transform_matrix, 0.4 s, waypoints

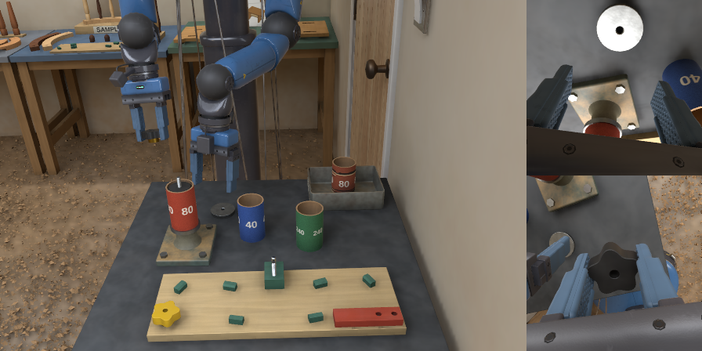R 460 -115 196, 24 6 -97, -12 -99 -10, 44. L 501 19 95, 16 -8 -98, 42 91 0, 80. Base. Camera 1460 193 640, -87 -6 -48, -4 100 -4
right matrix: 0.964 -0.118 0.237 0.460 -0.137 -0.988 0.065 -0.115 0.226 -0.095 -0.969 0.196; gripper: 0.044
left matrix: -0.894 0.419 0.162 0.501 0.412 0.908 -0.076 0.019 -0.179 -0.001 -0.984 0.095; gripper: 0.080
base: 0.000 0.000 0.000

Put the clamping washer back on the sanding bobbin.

right gripper: 0.032
left matrix: -0.906 0.424 0.001 0.480 0.424 0.906 -0.002 0.028 -0.002 -0.001 -1.000 0.063
